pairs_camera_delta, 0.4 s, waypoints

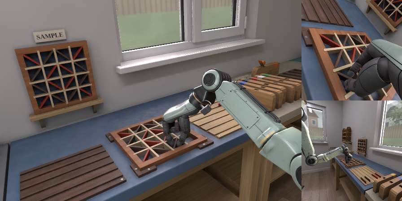R 89 148 776, 3 93 36, -92 -11 38, 0, tips 19 43 148, 22 68 150, 8 54 76, -13 51 68. Base. Camera 449, -9 -93 -37

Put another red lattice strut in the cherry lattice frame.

position x=-1 y=-10 z=-4 grip=+5 thumb thumb_x=+0 thumb_y=-3 thumb_z=+0 index index_x=-1 index_y=+5 index_z=+0 middle middle_x=+0 middle_y=-1 middle_z=+6 ring ring_x=+0 ring_y=-3 ring_z=+7 | base forward=+0 left=+0 turn_left=+0.1
